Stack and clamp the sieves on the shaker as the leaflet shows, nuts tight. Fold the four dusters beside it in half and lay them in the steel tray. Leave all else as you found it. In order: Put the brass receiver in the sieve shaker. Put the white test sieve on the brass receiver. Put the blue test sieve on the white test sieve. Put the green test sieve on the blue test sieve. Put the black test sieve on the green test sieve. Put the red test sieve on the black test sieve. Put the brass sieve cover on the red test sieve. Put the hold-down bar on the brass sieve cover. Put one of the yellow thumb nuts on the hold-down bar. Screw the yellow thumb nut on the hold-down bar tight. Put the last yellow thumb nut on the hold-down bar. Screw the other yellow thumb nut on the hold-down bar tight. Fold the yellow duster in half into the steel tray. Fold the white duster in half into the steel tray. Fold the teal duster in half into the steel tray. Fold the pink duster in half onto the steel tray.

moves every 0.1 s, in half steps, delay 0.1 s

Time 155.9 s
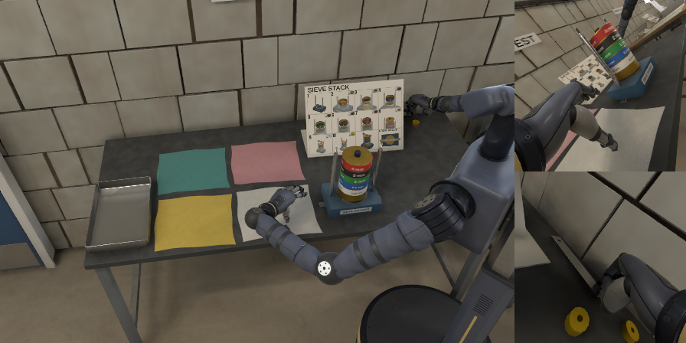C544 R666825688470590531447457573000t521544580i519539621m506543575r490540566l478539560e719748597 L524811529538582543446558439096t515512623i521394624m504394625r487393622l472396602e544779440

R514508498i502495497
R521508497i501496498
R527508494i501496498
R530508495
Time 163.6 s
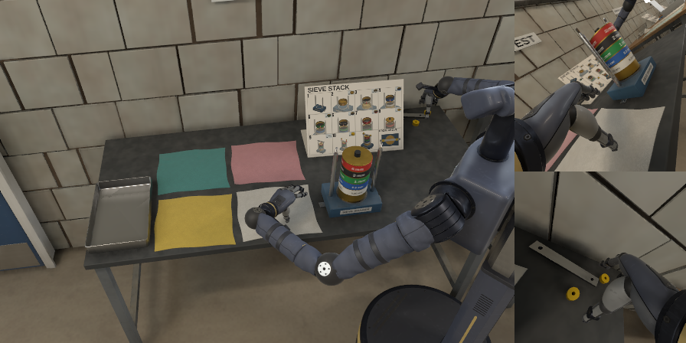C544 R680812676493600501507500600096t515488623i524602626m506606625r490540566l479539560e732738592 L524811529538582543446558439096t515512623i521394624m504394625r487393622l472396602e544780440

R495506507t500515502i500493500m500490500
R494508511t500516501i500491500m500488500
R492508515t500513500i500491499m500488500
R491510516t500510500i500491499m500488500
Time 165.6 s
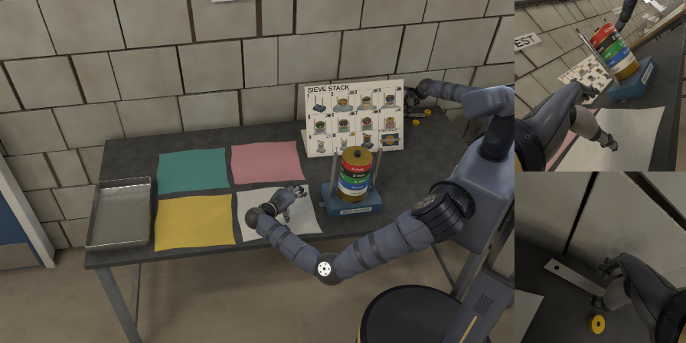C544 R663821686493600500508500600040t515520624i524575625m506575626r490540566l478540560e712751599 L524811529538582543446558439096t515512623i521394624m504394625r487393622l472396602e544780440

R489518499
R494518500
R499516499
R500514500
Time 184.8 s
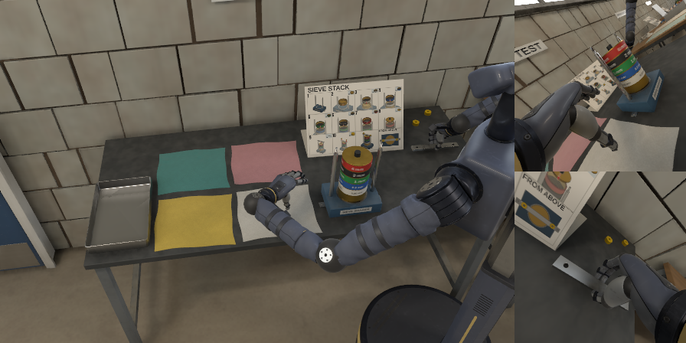C544 R675819619500600501490499599021t514529624i524565625m507565626r490542556l478542551e739720588 L524793529538582543446557439096t515512623i521394624m504394625r487393622l472396602e544763440

R445496477
R444496480499498501500
R443496479
R443496479500498500500e468540512
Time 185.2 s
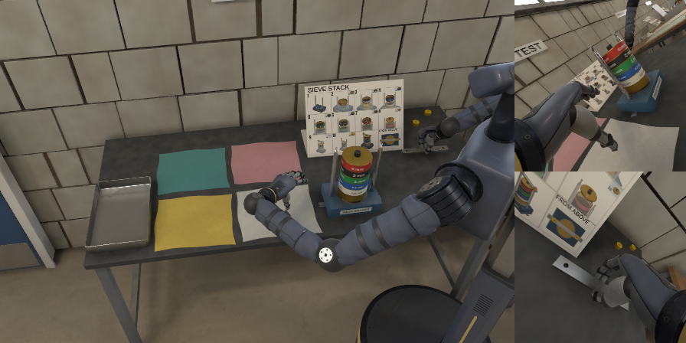C544 R663819614500600500488500599021t514529624i524565625m507565626r490542556l478542551e734729590 L524793529538582543446557439096t515512623i521394624m504394625r487393622l472396602e544763440

R443496479e468538512
R449496482500498500500e468536510
R458498484500498500500e471530507
R468496488
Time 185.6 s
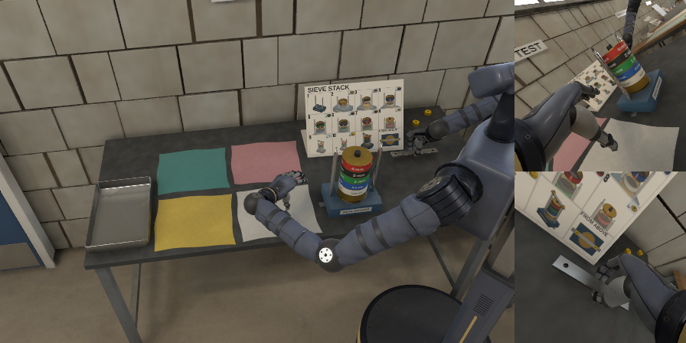C544 R651819610500600500487500599021t514529624i524565625m507565626r490542556l478542551e727736592 L524793529538582543446557439096t515512623i521394624m504394625r487393622l472396602e544763440

R476496492
hold
hold
hold
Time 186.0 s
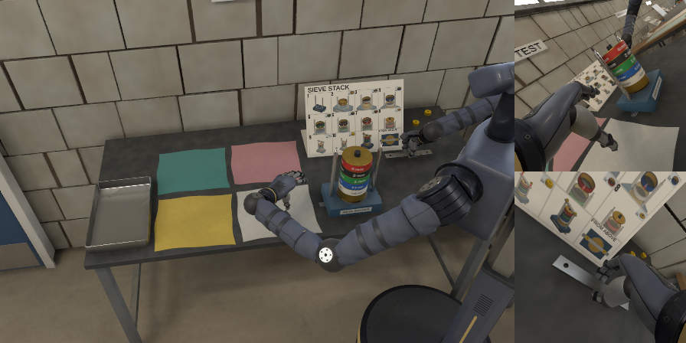C544 R647819608500600500487500599021t514529624i524565625m507565626r490542556l478542551e725739592 L524793529538582543446557439096t515512623i521394624m504394625r487393622l472396602e544763440

R500496497
hold
hold
R500492500 L499494499
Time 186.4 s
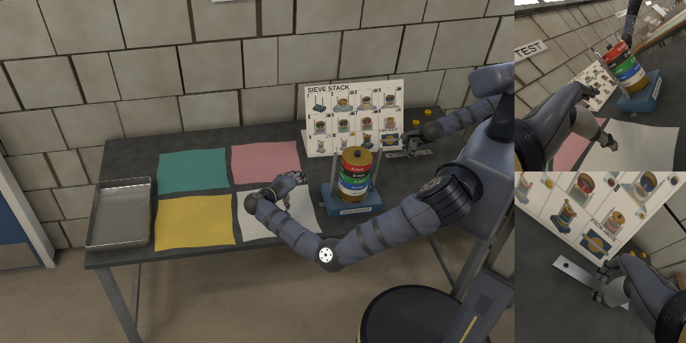C544 R647819608500600500487500599021t514529624i524565625m507565626r490542556l478542551e725739592 L524793529538582543446557439096t515512623i521394624m504394625r487393622l472396602e544763440

R500482500e500482500 L500484500e500486500
R500470500e500470500 L501472499e500472500
R500460500e500462500 L501462499e500462500
R501454499e501456501 L500456497e499460499
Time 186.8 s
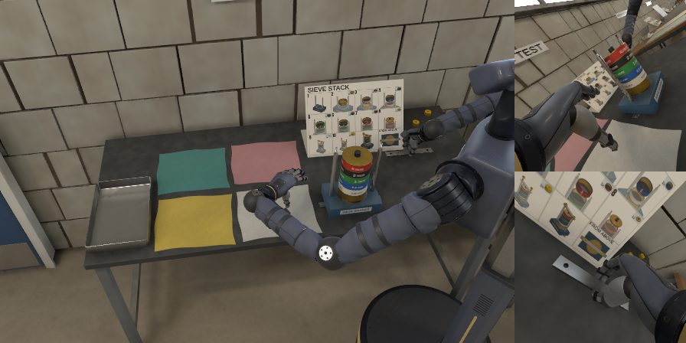C544 R647814608500600500487500599021t514529624i524565625m507565626r490542556l478542551e725733592 L524789529538582543446558439096t515512623i521394624m504394625r487393622l472396602e543758439

R500448500e503454500 L499450499e499458499
R500450500e503456500 L500452500e499458499
R501454499e503458500 L501456499e500460500
R500456500e500458500 L501460499e500460500
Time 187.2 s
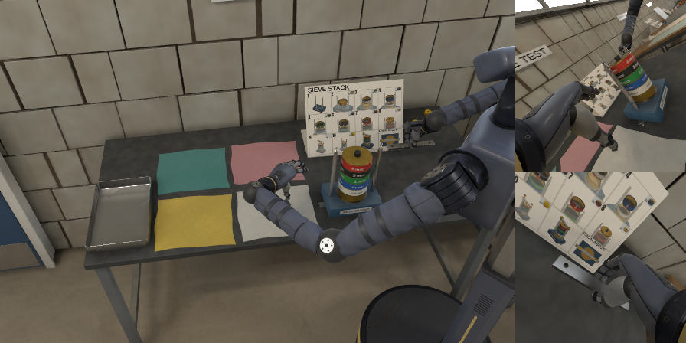C544 R647804608500600500487500599021t514529624i524565625m507565626r490542556l478542551e725723592 L524778529538582543446557439096t515512623i521394624m504394625r487393622l472396602e543749439

R500456500e500458500 L500460500e500460500
R499460499e500460500 L499462499e500460500
R499458499e500460500 L500460497e500460500
R501456499e500458500 L501458499e500460500
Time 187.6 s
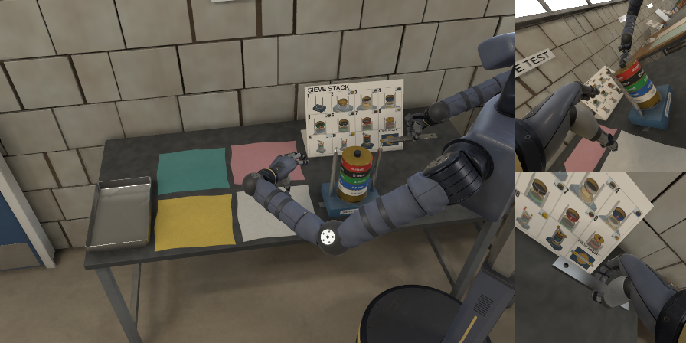C544 R647795608500600500487500599021t514529624i524565625m507565626r490542556l478542551e725715592 L524769529538582543446557439096t515512623i521394624m504394625r487393622l472396602e543740439

R501458499e500458500 L500460500e500460500
R500460500e500460500 L500462500e500460500
R500458500e500460500 L500460500e500460500
R500458500e500460500 L499460499e500460500
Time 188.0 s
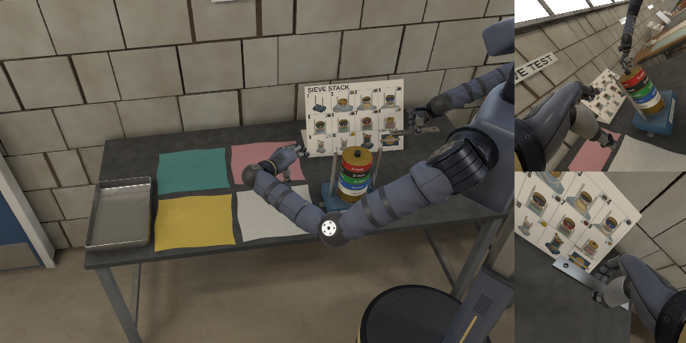C544 R647786608500600500487500599021t514529624i524565625m507565626r490542556l478542551e725706592 L524760529538582543446557439096t515512623i521394624m504394625r487393622l472396602e543731439

R500458497e500460500 L500462497e500462500
R500458497e500460500 L501462499e500462500
R500460500e500460500 L501462499e500462500
R500460500e500460500 L500462500e501462501
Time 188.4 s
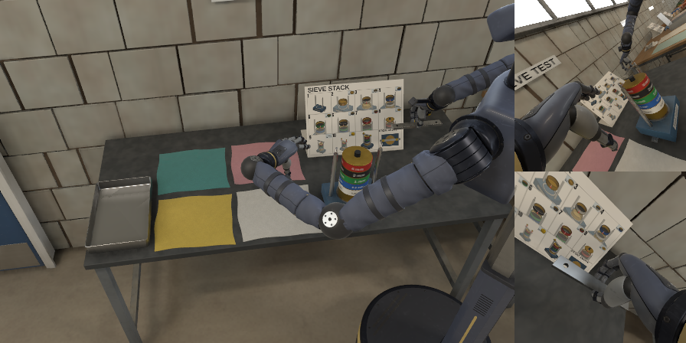C544 R647777608500600500487500599021t514529624i524565625m507565626r490542556l478542551e725697592 L524752529538582543446557439096t515512623i521394624m504394625r487393622l472396602e543722439

R500460500e500460500 L500462500e501462501
R500464500e500462500 L501466499e501462501
R500474500e499470499 L500476497e501466501
R500484497e499484499 L499488499e501480501
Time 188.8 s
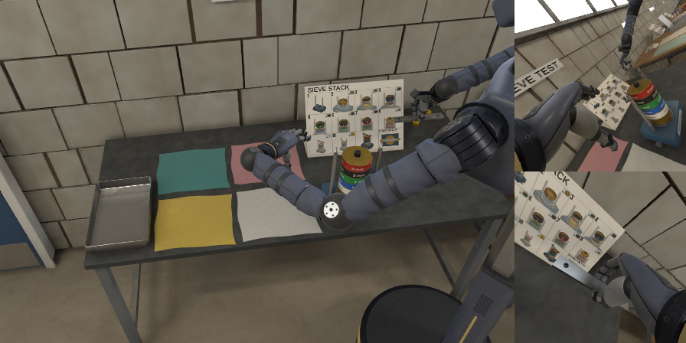C544 R647770609500600500487500599021t514529624i524565625m507565626r490542556l478542551e725689592 L524744529538582543446557439096t515512623i521394624m504394625r487393622l472396602e544714439

L500496500
hold
hold
R500496500
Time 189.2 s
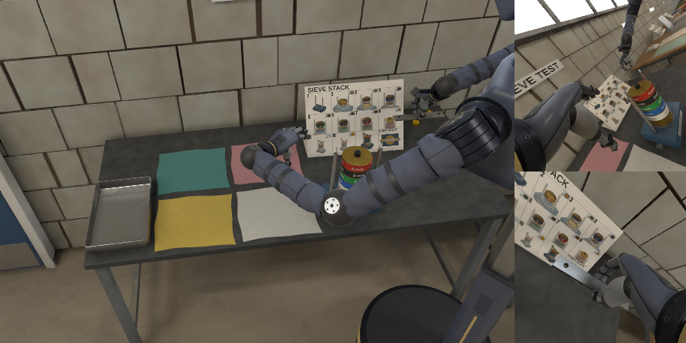C544 R647769608500600500487500599021t514529624i524565625m507565626r490542556l478542551e725689592 L524743529538582543446557439096t515512623i521394624m504394625r487393622l472396602e544713440

hold
R499492499
R492484497500498500500
R486476496
R479468495
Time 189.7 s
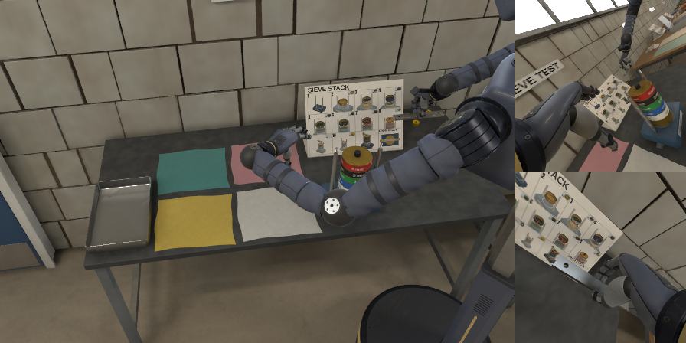C544 R646767608500600500486500599021t514529624i524565625m507565626r490542556l478542551e724689593 L524743529538582543446557439096t515512623i521394624m504394625r487393622l472396602e544713440

R474460492
R465454488
R460454485
R456460481
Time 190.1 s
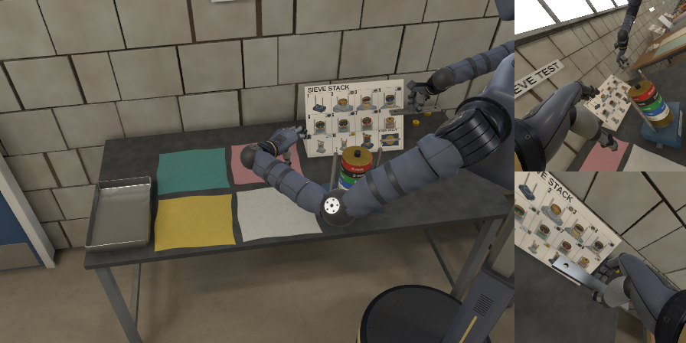C544 R639758606500600500486500599021t514529624i524565625m507565626r490542556l478542551e720690594 L524743529538582543446557439096t515512623i521394624m504394625r487393622l472396602e544713440

R452468476
R448478472500500497500
R448484469e439530509
R448486469e439526507
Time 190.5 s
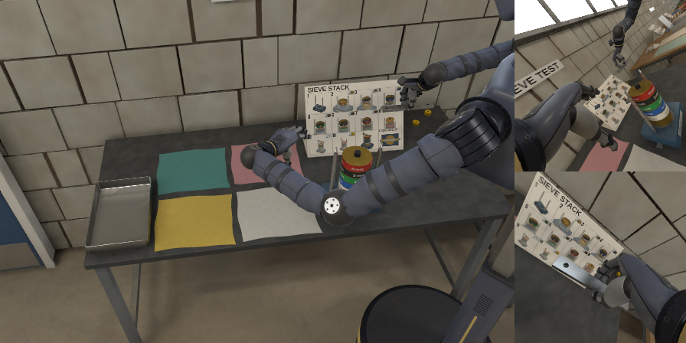C544 R628753601501600500486500599021t514529624i524565625m507565626r490542556l478542551e708697596 L524743529538582543446557439096t515512623i521394624m504394625r487393622l472396602e544713440

R448486469e438528502
R448488469e436528498
R448488469500500497500e434524498
R449488468e432520496
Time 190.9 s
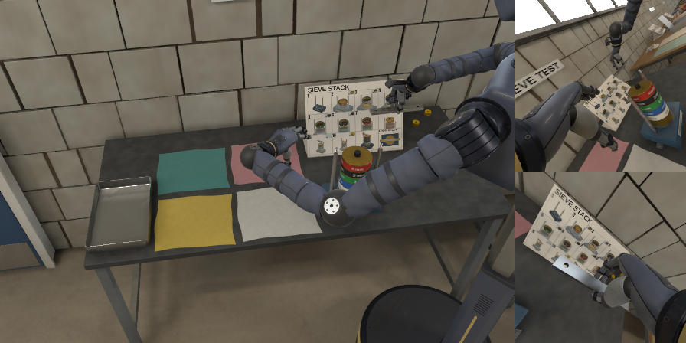C544 R617751594501600500486500599021t514529624i524565625m507565626r490542556l478542551e694703596 L524743529538582543446557439096t515512623i521394624m504394625r487393622l472396602e544713440

R448488466e435518494
R448488466e435518491
R449488465500500500500e435516488
R452490462e436514485
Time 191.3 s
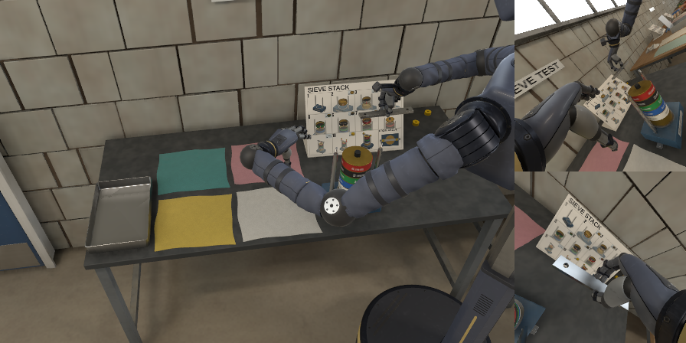C544 R605749587503600500486500599021t514529624i524565625m507565626r490542556l478542551e680707594 L524743529538582543446557439096t515512623i521394624m504394625r487393622l472396602e544713440

R456492457e439514483
R460496453e443514479
R462498451e443504481
R463498450500500500500e438484494
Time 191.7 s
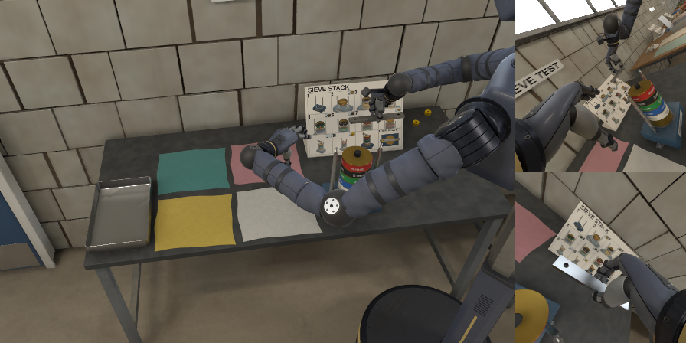C544 R596748577503600500486500599021t514529624i524565625m507565626r490542556l478542551e667709590 L524743529538582543446557439096t515512623i521394624m504394625r487393622l472396602e544713440

R467498449e436468501
R467498449e436466498
R467498449e437470490
R467500449e437474484
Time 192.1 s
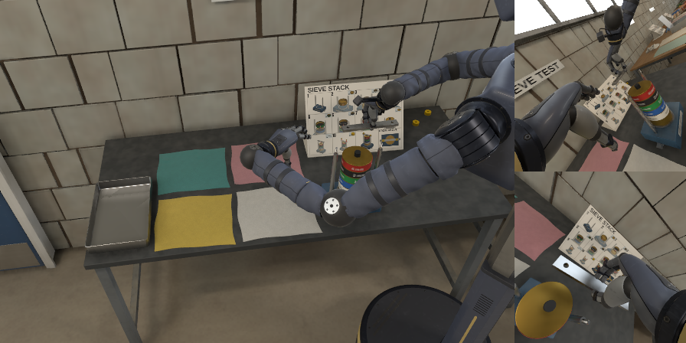C544 R588748566503600500486500599021t514529624i524565625m507565626r490542556l478542551e653703588 L524743529538582543446557439096t515512623i521394624m504394625r487393622l472396602e544713440

R469498450e442478480
R471498453e450484478
R475500460e457484479
R480502469e464482484
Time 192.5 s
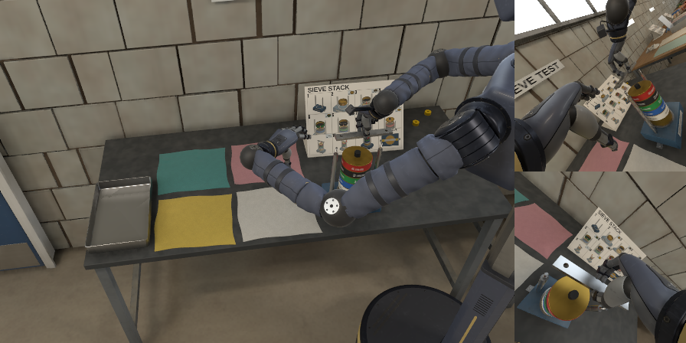C544 R582749556503600500486500599021t514529624i524565625m507565626r490542556l478542551e644700585 L524743529538582543446558439096t515512623i521394624m504394625r487393622l472396602e544713440

R487504479e474482492
R493506490e483484496
R499506496e493492498
Re497496500
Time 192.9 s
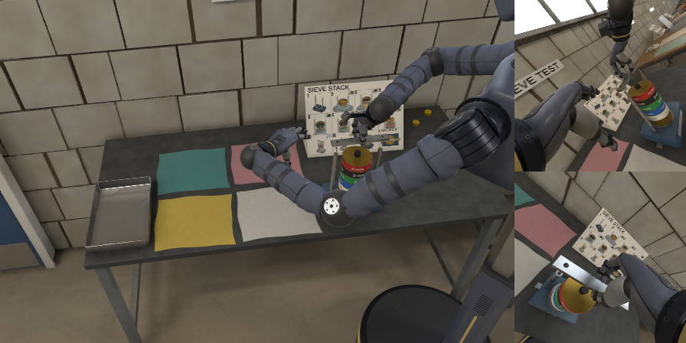C544 R578750551503600500486500599021t514529624i524565625m507565626r490542556l478542551e637696582 L524743529538582543446558439096t515512623i521394624m504394625r487393622l472396602e544713440

hold
hold
hold
R501502499e497494500
R501506499e494490500
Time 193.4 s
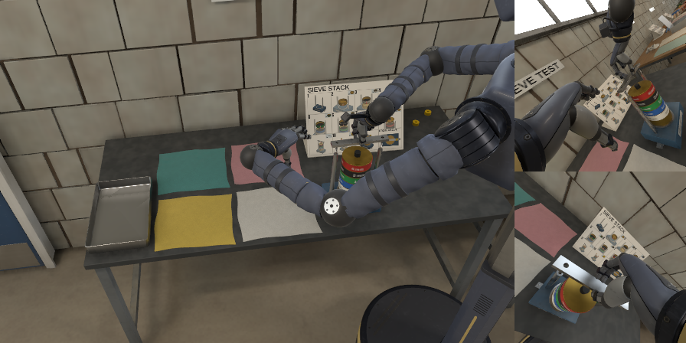C544 R579751551503600500486500599021t514529624i524565625m507565626r490542556l478542551e637695583 L524743529538582543446558439096t515512623i521394624m504394625r487393622l472396602e544713440

R500506500500502500500e494492500
R500508500e494492500
R501508499e497494500
R501508499e499500499
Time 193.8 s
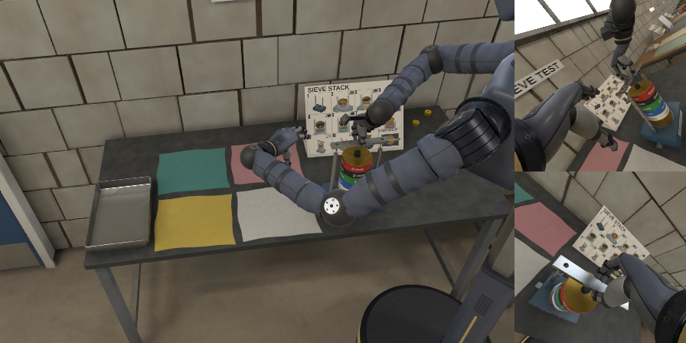C544 R579753551503600500487500599021t514529624i524565625m507565626r490542556l478542551e636694583 L524743529538582543446558439096t515512623i521394624m504394625r487393622l472396602e544713440

R501510499e499502499
R500508500
R500506500
R501504499
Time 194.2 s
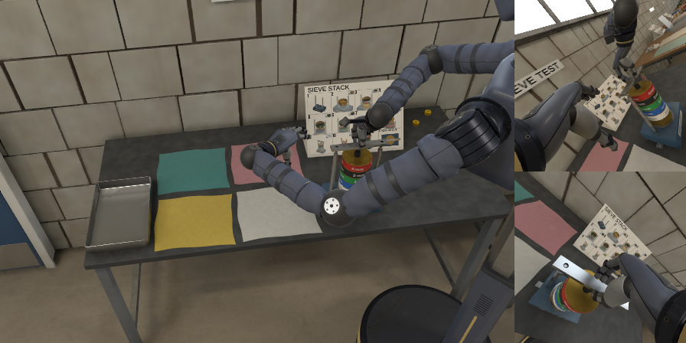C544 R579755551503600500487500599021t514529624i524565625m507565626r490542556l478542551e636694582 L524743529538582543446558439096t515512623i521394624m504394625r487393622l472396602e544713440

R501504499
hold
R500500500
hold
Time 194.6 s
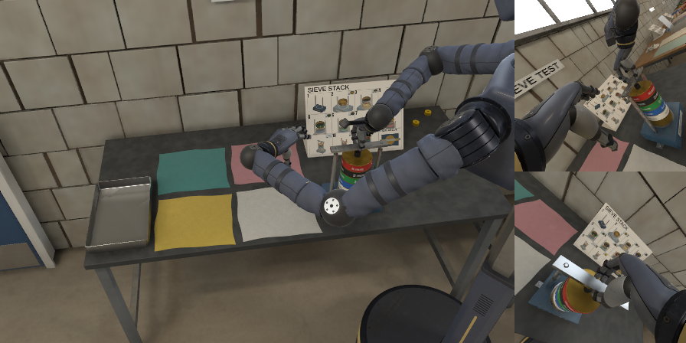C544 R579757551503600500487500599021t514529624i524565625m507565626r490542556l478542551e636695582 L524743529538582543446558439096t515512623i521394624m504394625r487393622l472396602e544713440

hold
hold
R501500499m500492497r500501499
R501504499
R501508499
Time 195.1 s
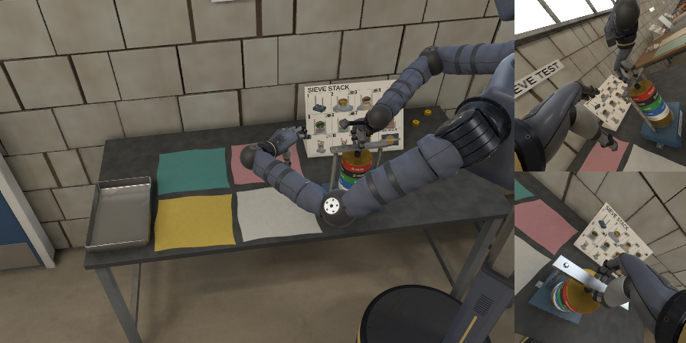C544 R579758551503600500487500599021t514529624i524565625m507565625r490543556l478542551e636696582 L524743529538582543446558439096t515512623i521394624m504394625r487393622l472396602e544713440

R500510500
R500510500
R500508500
R500508500
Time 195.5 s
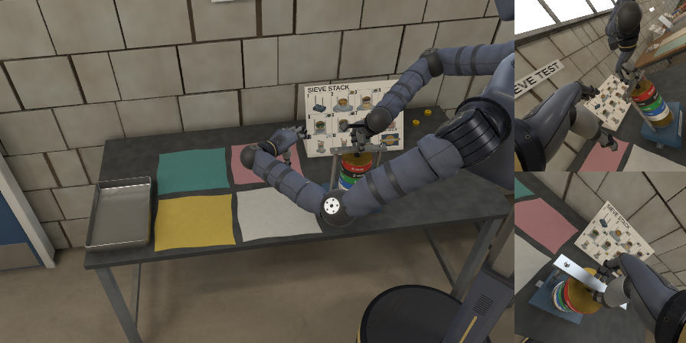C544 R579760551503600500487500599021t514529624i524565625m507565625r490543556l478542551e637697581 L524743529538582543446558439096t515512623i521394624m504394625r487393622l472396602e544713440

R500510500
R500510500
R500512500
hold
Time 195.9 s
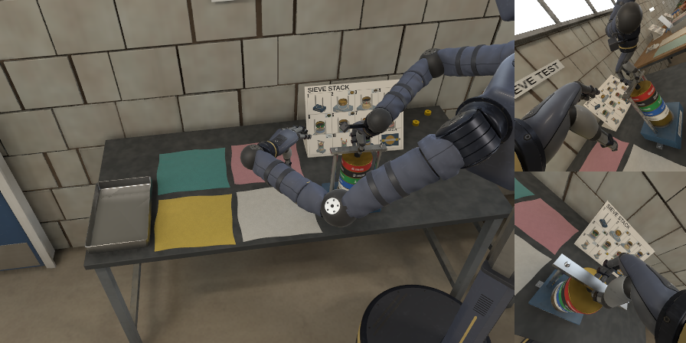C544 R578760551503600500487500599021t514529624i524565625m507565625r490543556l478542551e637697581 L524743529538582543446558439096t515512623i521394624m504394625r487393622l472396602e544713440

hold
hold
R500502500497500497500
R500496500496498496500
R500496500495498494500
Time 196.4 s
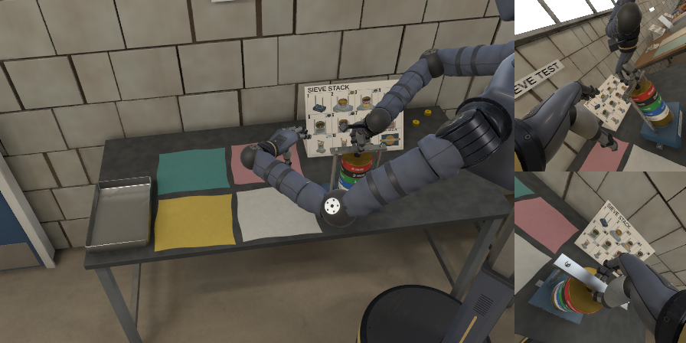C544 R578760551504600499487502599021t514529624i524565625m507565625r490543556l478542551e637697581 L524743529538582543446558439096t515512623i521394624m504394625r487393622l472396602e544713440

R499498501495500494500
R500500500
R500502500499500499500
R500504500
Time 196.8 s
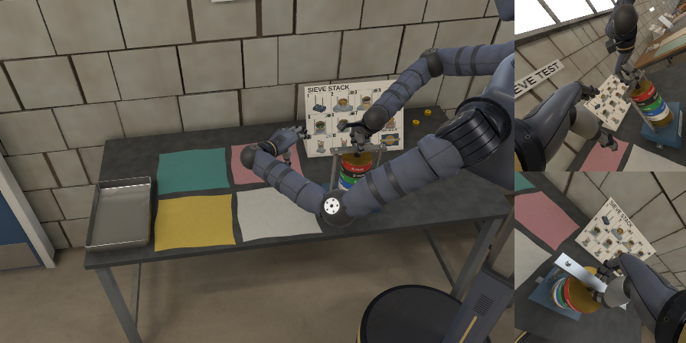C544 R578760551507600496487505599021t514529624i524565625m507565625r490543556l478542551e637697581 L524743529538582543446558439096t515512623i521394624m504394625r487393622l472396602e544713440

R500504500
R500506500
Rt503514497i499494499m499493497
hold
hold
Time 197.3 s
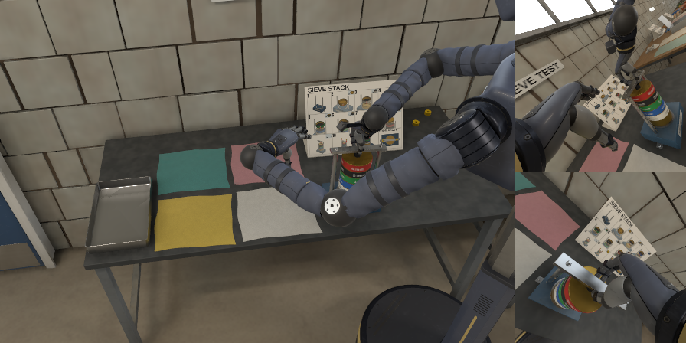C544 R578761551507600496487505599021t514529624i524565625m507565625r490543556l478542551e637697581 L524743529538582543446558439096t515512623i521394624m504394625r487393622l472396602e544713440

R500508500t501507498i500497499m500497499
Rt500500499i500500499m500500501
Rt500499500i500502500m500502501
Rt500498500i500503500m500503500
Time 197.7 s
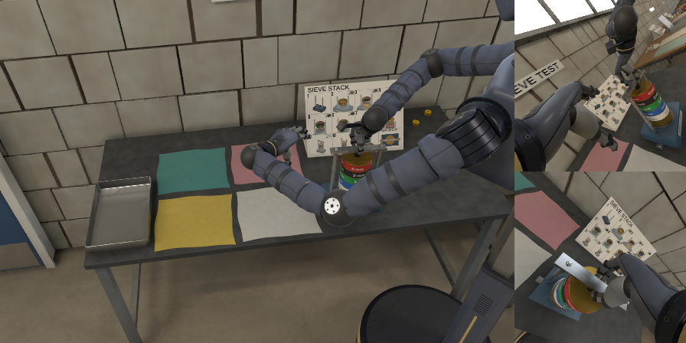C544 R578761551507600496487505599023t514527624i524565625m507565625r490543556l478542551e637697581 L524743529538582543446558439096t515512623i521394624m504394625r487393622l472396602e544713440

Rt500497500i500504500m500504499
Rt500492500i500508500m500508500r500499502l500499501
Rt501492500r501497503l501497503
Ri500505500m500505500r500498506l501498505
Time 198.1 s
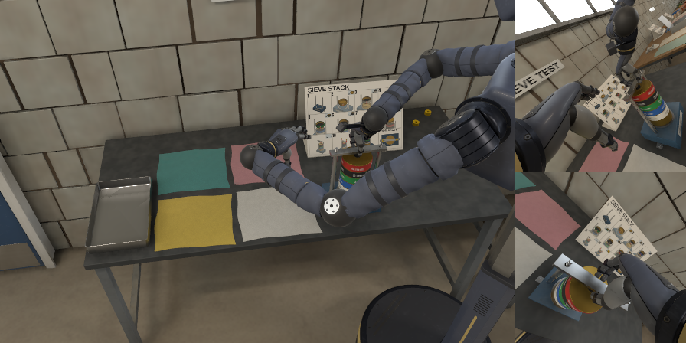C544 R578762551508600496487505599031t514524624i524570625m507570625r490543556l478541551e637697581 L524743529538582543446558439096t515512623i521394624m504394625r487393622l472396602e544713440

Rt501498500i500502500r500499504
Rr500500503l500500503
Rr500500502l500501503
Rr500500502
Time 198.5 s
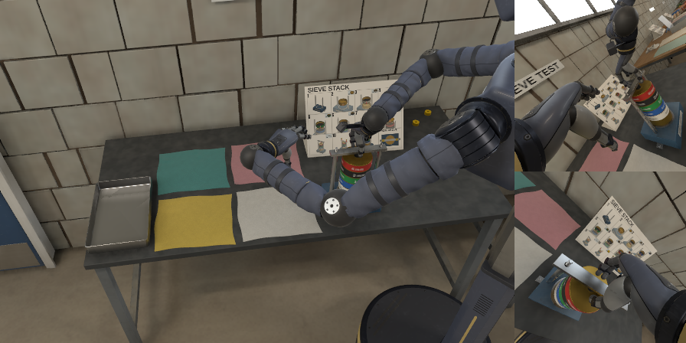C544 R578762551508600496487505599041t515518624i524575625m507575625r490540562l479539556e637697581 L524743529538582543446558439096t515512623i521394624m504394625r487393622l472396602e544713440

Rr500500502l500500502
Rr500500502
Rr500500502l500500501
R500490500r500500502l501500501
R501474499503500503500
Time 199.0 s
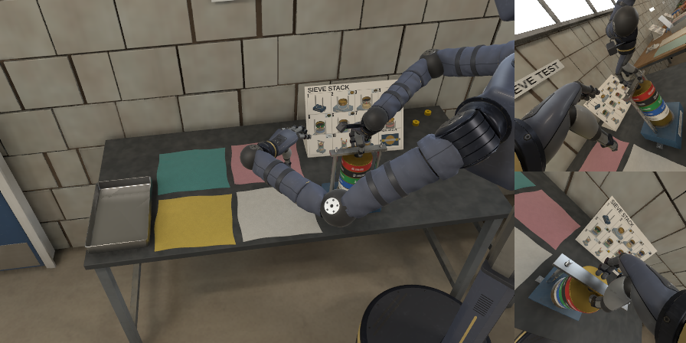C544 R578761551508600496487505599041t515518624i524575625m507575625r490540565l478540559e637697581 L524743529538582543446558439096t515512623i521394624m504394625r487393622l472396602e544713440

R504458502504500507500e501478513
R507444507505500509500e502466520
R518446526504500507500t500495500i500505500m500506500e515454535
R535460554503498506500e537440553
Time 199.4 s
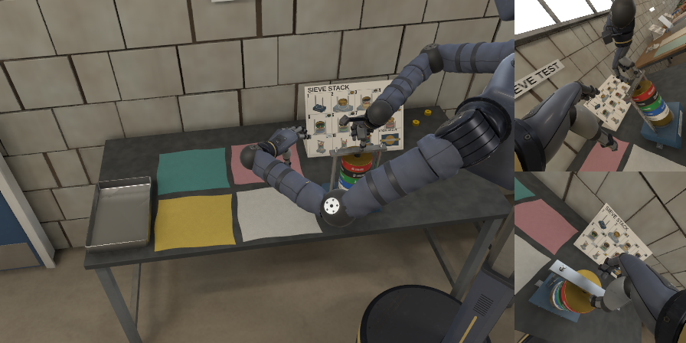C544 R579751552502600499486501599041t515518624i524575625m507575625r490540566l479539559e638690586 L524743529538582543446558439096t515512623i521394624m504394625r487393622l472396602e544713440

R548478575501496504500e559444560
R555490582i500502500e576466555
R555494582500498500500e584476548
R554494581e587476543
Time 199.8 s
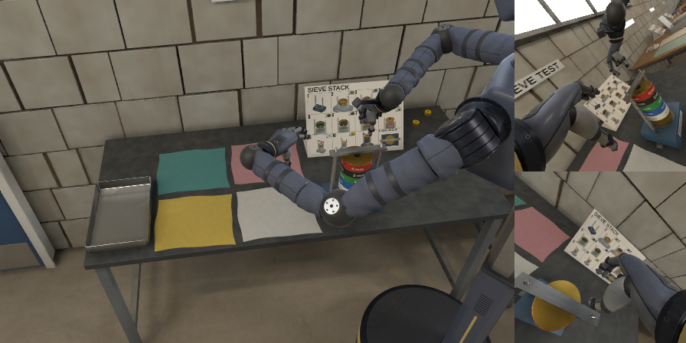C544 R590747569500600500485500599051t515514624i524580625m507581625r490540566l479539559e654681598 L524743529538582543446558439096t515512623i521394624m504394625r487393622l472396602e544713440

R554494581501496499500e589474536
R554496581e588474529
R555498579500498500500e595484522
R561502577500496500500e598492514
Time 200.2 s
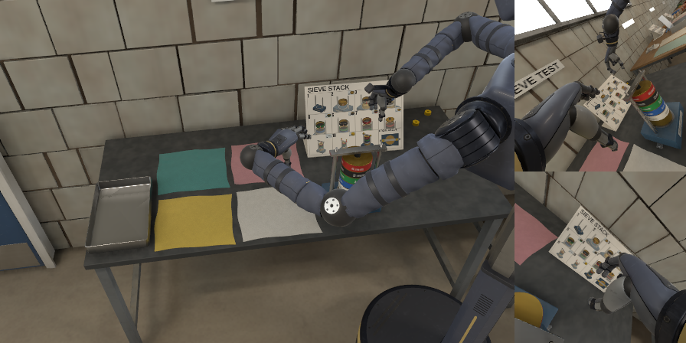C544 R601746587500600501482499598052t515513624i524580625m507581625r490540566l479539559e674676605 L524743529538582543446558439096t515512623i521394624m504394625r487393622l472396602e544713440

R568506570500496500500
R575508562500496500500
R579512555500494500500
R579514552500494500500
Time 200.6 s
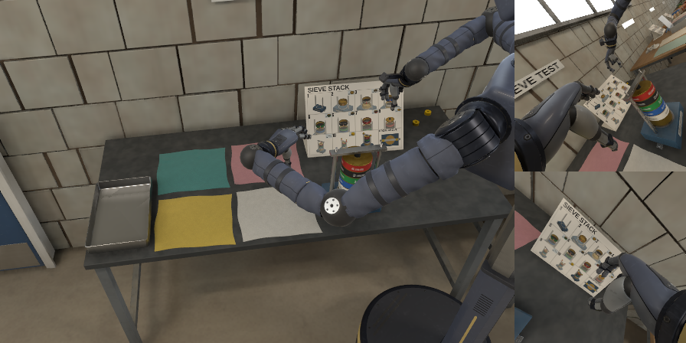C544 R617747602500600500479500598052t515513624i524580625m507581625r490540566l479539559e697674606 L524743529538582543446558439096t515512623i521394624m504394625r487393622l472396602e544713440

R579514552500494500500e594478482
R579514555500494500500
R579514555500494500500
R581514554500496500500
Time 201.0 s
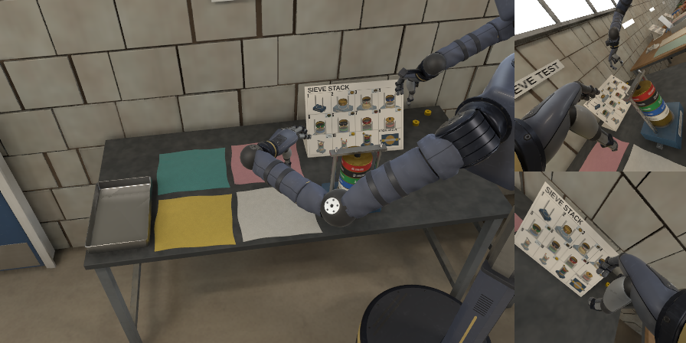C544 R634751614500600500474500597052t515513624i524580625m507581625r490540566l479539559e717670600 L524743529538582543446558439096t515512623i521394624m504394625r487393622l472396602e544713440

R579514555500496500500
R579514555500494500500
R579514555501494501500
R579512555501494501500
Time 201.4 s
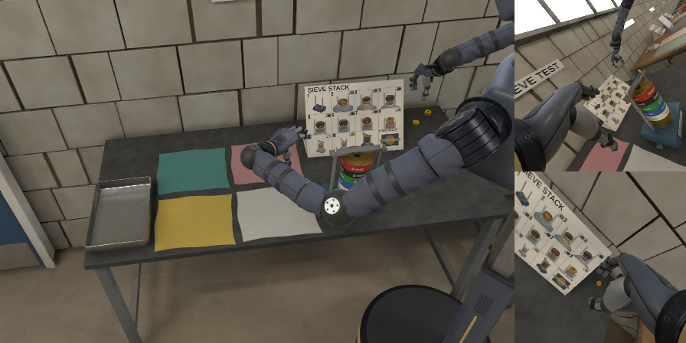C544 R652754627500600500470500595052t515513624i524580625m507581625r490540566l479539559e732667592 L524743529538582543446558439096t515512623i521394624m504394625r487393622l472396602e544713440

R573518558500494500500
R565528563
R549540569500498500500
R530552575
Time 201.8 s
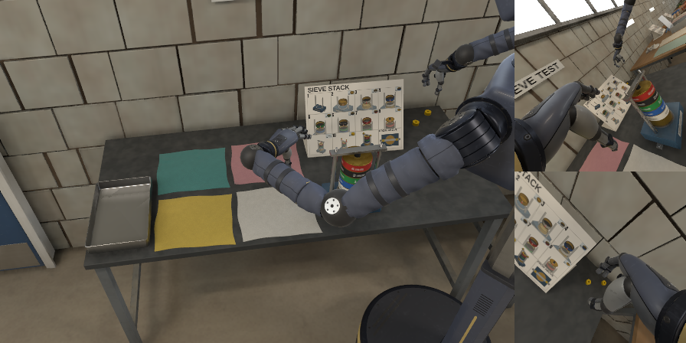C544 R668759640500600500467500594052t515513624i524580625m507581625r490540566l479539559e736666590 L524743529538582543446558439096t515512623i521394624m504394625r487393622l472396602e544713440

R517558576
R513560574e447522534
R512556570e443524532
R509546564e440522529
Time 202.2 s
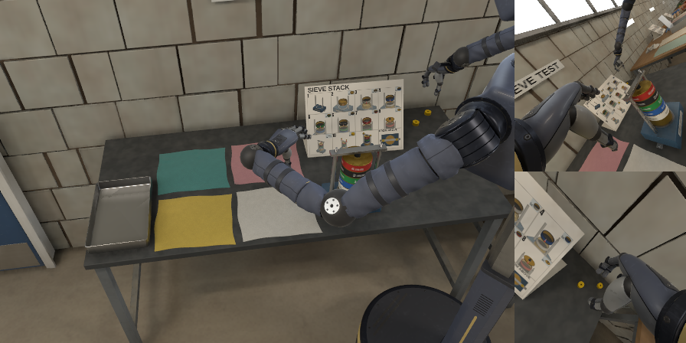C544 R672772657500600499466501594052t515513624i524580625m507581625r490540566l479539559e725671596 L524743529538582543446557439096t515512623i521394624m504394625r487393622l472396602e543714439

R509540549e449522521
R505530536
R503518521
R501504510
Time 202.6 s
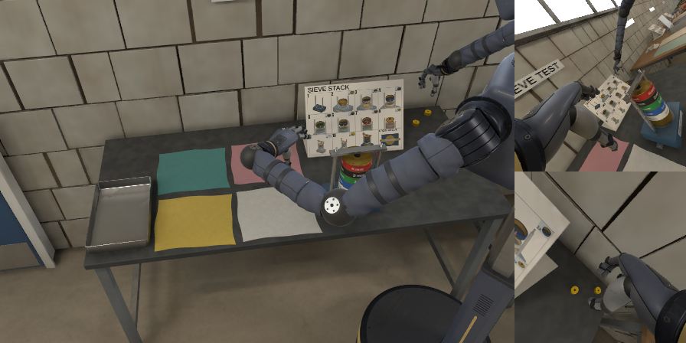C544 R673780667500600500466500594052t515513624i524580625m507581625r490540566l479539559e716675600 L524743529538582543446557439096t515512623i521394624m504394625r487393622l472396602e544713440

hold
hold
hold
R500504500e501506499 L500504500e500506500
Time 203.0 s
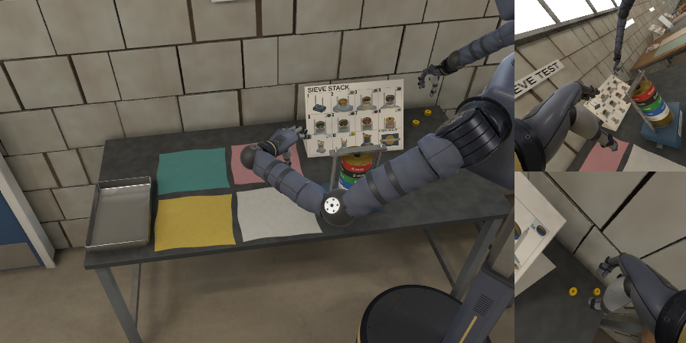C544 R673780667500600500466500594052t515513624i524580625m507581625r490540566l479539559e716675600 L524743529538582543446558439096t515512623i521394624m504394625r487393622l472396602e544713440

R500514500e501516499 L500514500e500516500
R500528500e501528499 L500526500e500528500
R500540500e499538501 L500540500e500538500
R500550500e496546501 L500550500e501544501
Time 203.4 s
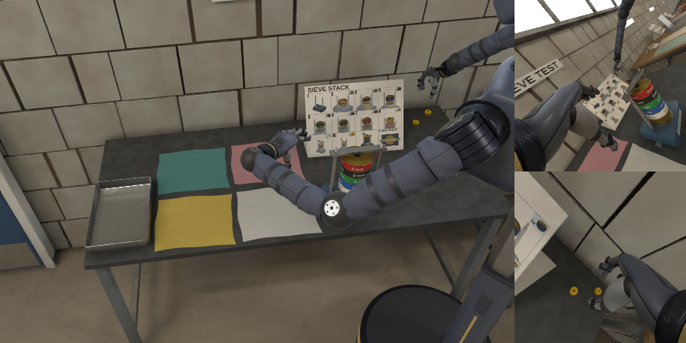C544 R673784668500600500466500594052t515513624i524580625m507581625r490540566l479539559e716679600 L524746529538582543446558439096t515512623i521394624m504394625r487393622l472396602e544716440

R500548500e497546500 L500548500e501544501
R500544500e500544500 L500544500e501542501
R500540500e500542500 L500542500e500540500
R501538499e501540499 L500540500e500540500
